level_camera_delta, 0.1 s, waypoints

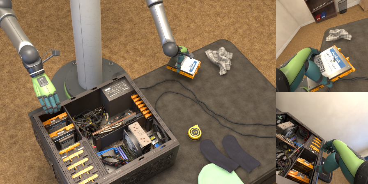R -269 1416 919, 12 97 -20, 51 -24 -83, 60, tips 15 9 124, 21 84 126, 4 84 125, -12 85 122, -28 87 109. L 327 1670 1365, 15 99 -8, -45 0 -89, 96, tips 17 14 122, 21 -104 125, 4 -103 125, -13 -103 122, -28 -100 104. Camera 2211, 4 82 57, 100 -5 0

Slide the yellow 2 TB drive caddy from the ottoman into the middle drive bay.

R499501499500501499501t500500500i500500500m500500500r500500500l500501500 L496477496500501501492t499440499i500535502m500517501r501510502l500500500
